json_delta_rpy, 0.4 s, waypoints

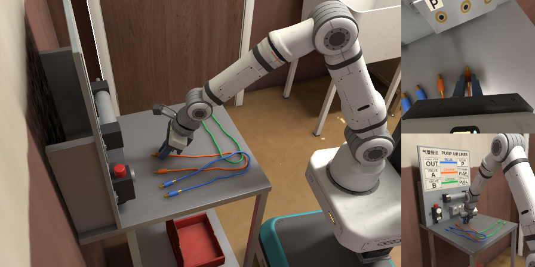R 651 -118 15, 48 -11 -87, -21 -98 1, 13. Camera 696 663 840, -15 -71 -69, -98 19 1

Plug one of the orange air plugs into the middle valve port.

{"arm": {"position": {"x": 13.1, "y": -12.7, "z": 41.1}, "rotation": {"roll": 0.2, "pitch": 0.4, "yaw": 7.1}, "grip": 0.00}}
